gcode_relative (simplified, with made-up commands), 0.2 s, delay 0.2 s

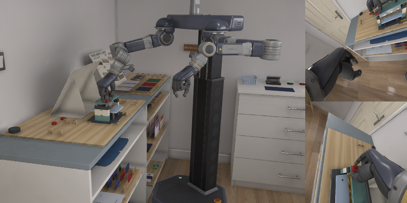R 590 -37 137, 0 -7 -100, 99 17 -1, 15, tips 15 25 124, 15 67 125, 6 44 65, -10 41 58, -22 40 52. L 387 301 209, 0 0 -100, -94 34 0, 12, tips 15 -28 124, 15 -66 125, 6 -44 74, -10 -40 66, -22 -39 59. Base. Camera 1334 1346 569, -58 -77 -27, -80 60 1

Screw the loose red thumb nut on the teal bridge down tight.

T1 G91 G1 X-9.9 Y0.0 Z0.6 A0.0 B0.0 C0.0 S15.8
T1 M100 (middle) 0.0 -0.3 0.9
T1 M100 (ring) 0.1 -0.2 1.0
T1 M100 (little) -0.3 -0.2 1.3
T2 G91 G1 X0.1 Y1.4 Z-0.4 A0.0 B0.0 C0.0 S12.4
